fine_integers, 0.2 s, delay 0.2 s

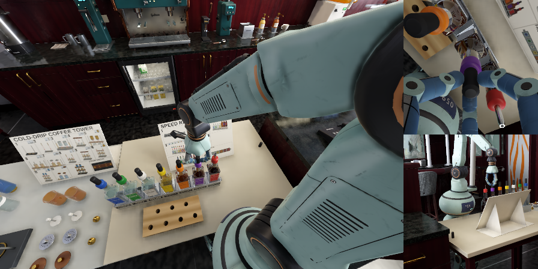R 301 80 1059, -1 0 -100, 28 -96 0, 18, tips 0 -17 145, 15 9 145, -14 7 145. Base. Camera 40 179 1552, 58 -26 -77, -41 -91 0
30146,7999,105858,-31080,-4519,80,1767,0,-1747,14517,1496,880,14547,-1424,657,14522,0,0,0

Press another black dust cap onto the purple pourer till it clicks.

30375,6087,109302,-31078,-4517,75,3520,0,-2557,14616,2210,1281,14650,-2240,1267,14627,-14,15,0
